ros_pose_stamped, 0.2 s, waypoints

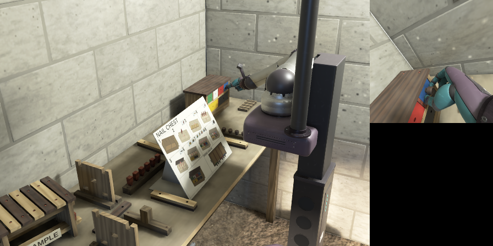R 564 -569 141, 86 2 -50, 3 -100 0, 13, tips 15 27 124, 15 65 125, 7 45 63, -10 43 56, -22 41 51. Base. Camera -397 1360 930, 50 -75 -43, -84 -54 -3
pose: {position: {x: 0.5638, y: -0.5694, z: 0.1413}, orientation: {x: -0.867, y: -0.013, z: -0.499, w: 0.006}}
gripper: {position: 0.0129}
thumb: {thumb_x: 0.0150, thumb_y: 0.0270, thumb_z: 0.1239}
index: {index_x: 0.0152, index_y: 0.0652, index_z: 0.1254}
middle: {middle_x: 0.0065, middle_y: 0.0446, middle_z: 0.0627}
ring: {ring_x: -0.0100, ring_y: 0.0432, ring_z: 0.0558}
little: {little_x: -0.0217, little_y: 0.0413, little_z: 0.0510}
base: {forward: 0.0000, left: 0.0000, turn_left: 0.000}

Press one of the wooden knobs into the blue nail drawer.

pose: {position: {x: 0.5637, y: -0.5702, z: 0.1421}, orientation: {x: -0.867, y: -0.013, z: -0.499, w: 0.006}}
gripper: {position: 0.0214}
thumb: {thumb_x: 0.0150, thumb_y: 0.0220, thumb_z: 0.1239}
index: {index_x: 0.0153, index_y: 0.0729, index_z: 0.1255}
middle: {middle_x: 0.0065, middle_y: 0.0436, middle_z: 0.0667}
ring: {ring_x: -0.0100, ring_y: 0.0422, ring_z: 0.0588}
little: {little_x: -0.0217, little_y: 0.0403, little_z: 0.0540}
base: {forward: 0.0001, left: 0.0002, turn_left: -0.001}
